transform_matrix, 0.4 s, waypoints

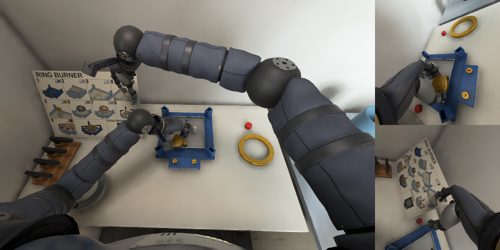R 528 256 284, 1 0 -100, 66 75 0, 62, tips 15 8 124, 24 85 125, 6 85 125, -10 40 66, -22 39 60. L 450 84 104, -1 0 -100, -72 69 1, 47, tips 15 -14 124, 24 -77 125, 6 -77 125, -9 -41 57, -21 -40 52. Base. Head 6 54. Camera 123 7 672, 58 6 -81, 10 -100 0
right matrix: -0.749 0.663 0.007 0.528 0.663 0.749 -0.001 0.256 -0.006 0.004 -1.000 0.284; gripper: 0.062; thumb: 0.015 0.008 0.124; index: 0.024 0.085 0.125; middle: 0.006 0.085 0.125; ring: -0.010 0.040 0.066; little: -0.022 0.039 0.060
left matrix: -0.690 -0.723 -0.012 0.450 -0.723 0.690 -0.003 0.084 0.010 0.007 -1.000 0.104; gripper: 0.047; thumb: 0.015 -0.014 0.124; index: 0.024 -0.077 0.125; middle: 0.006 -0.077 0.125; ring: -0.009 -0.041 0.057; little: -0.021 -0.040 0.052
base: 0.000 0.000 0.000
head: 0.099 0.950

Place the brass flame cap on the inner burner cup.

right matrix: -0.749 0.663 0.007 0.528 0.663 0.749 -0.001 0.257 -0.006 0.004 -1.000 0.284; gripper: 0.063; ring: -0.010 0.041 0.066; little: -0.021 0.039 0.059
left matrix: -0.471 -0.882 -0.004 0.532 -0.882 0.471 0.003 0.058 -0.001 0.005 -1.000 0.104; gripper: 0.033; thumb: 0.016 -0.029 0.122; index: 0.023 -0.069 0.124; middle: 0.006 -0.069 0.123; ring: -0.010 -0.042 0.056; little: -0.022 -0.042 0.051
head: 0.098 0.950
